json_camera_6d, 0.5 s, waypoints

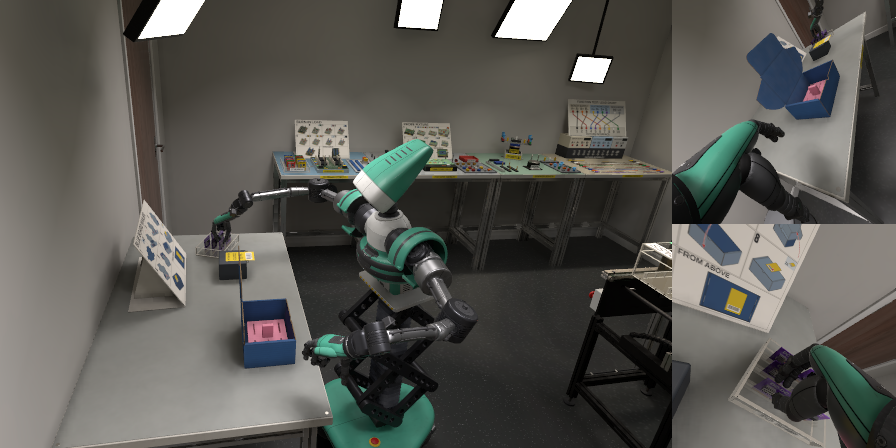R -504 65 2100, -7 92 39, -98 -13 12, 14, tips 15 33 124, 23 61 126, 6 61 125, -10 40 66, -22 39 59. L -25 369 1221, -23 84 50, 79 46 -42, 96, tips 15 12 123, 23 -106 124, 6 -106 125, -10 -40 66, -21 -39 60. Base. Camera 1845, 7 -92 -40
{"right": {"position": [-0.504, 0.065, 2.100], "rotation": [-0.162, 0.376, -0.912, -0.984, -0.127, 0.122], "gripper": 0.014, "thumb": [0.015, 0.033, 0.124], "index": [0.023, 0.061, 0.126], "middle": [0.006, 0.061, 0.125], "ring": [-0.010, 0.040, 0.066], "little": [-0.022, 0.039, 0.059]}, "left": {"position": [-0.025, 0.369, 1.221], "rotation": [0.576, -0.296, 0.762, 0.786, 0.458, -0.415], "gripper": 0.096, "thumb": [0.015, 0.012, 0.123], "index": [0.023, -0.106, 0.124], "middle": [0.006, -0.106, 0.125], "ring": [-0.010, -0.040, 0.066], "little": [-0.021, -0.039, 0.060]}, "base": [0.000, 0.000, 0.000]}

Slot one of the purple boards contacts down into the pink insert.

{"right": {"position": [-0.505, 0.066, 2.099], "rotation": [-0.162, 0.378, -0.911, -0.984, -0.130, 0.121], "gripper": 0.000, "thumb": [0.015, 0.040, 0.124], "index": [0.023, 0.051, 0.126], "middle": [0.006, 0.054, 0.126], "ring": [-0.010, 0.040, 0.066], "little": [-0.021, 0.039, 0.060]}, "left": {"position": [-0.025, 0.370, 1.221], "rotation": [0.575, -0.296, 0.762, 0.786, 0.456, -0.416], "gripper": 0.096, "thumb": [0.015, 0.012, 0.123], "index": [0.023, -0.106, 0.124], "middle": [0.006, -0.107, 0.125], "ring": [-0.010, -0.040, 0.067], "little": [-0.021, -0.039, 0.060]}, "base": [0.000, 0.000, 0.000]}
